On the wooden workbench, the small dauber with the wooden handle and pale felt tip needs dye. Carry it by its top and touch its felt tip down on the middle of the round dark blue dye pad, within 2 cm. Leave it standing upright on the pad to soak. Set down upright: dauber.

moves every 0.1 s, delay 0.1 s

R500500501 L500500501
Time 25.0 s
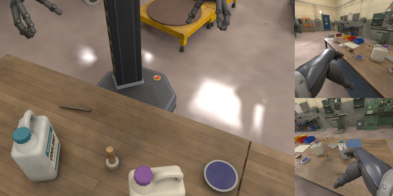C548 R425604419564570467457497410096t515488623i521606624m504606625r487607622l472604602e440622502 L544616434470572437428526564096t515512623i521394624m504394625r487393622l472396602e524615554

Lm500502500
Li498500500m500519499r500511501l500502501
Li496500500m500544485r500542494l502524507
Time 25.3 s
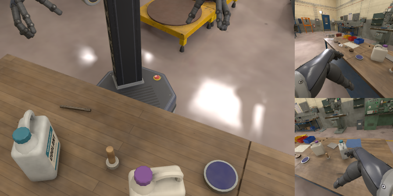C548 R425604419564570467457497410096t515488623i521606624m504606625r487607622l472604602e440622502 L544616434470572437427526564096t515512623i521394624m504395625r487393622l472396602e524615554

Li495500500m502556462r502564467l506554496
Lm502542456r503552448l507562468
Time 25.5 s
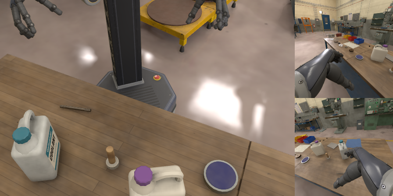C548 R425604419564570467457497410096t515488623i521606624m504606625r487607622l472604602e440622503 L544616434470572437427526564086t515512623i518395624m504426618r487421620l473410608e524615554

Li498500500m502519468r502525456l504539454
Ll502512462
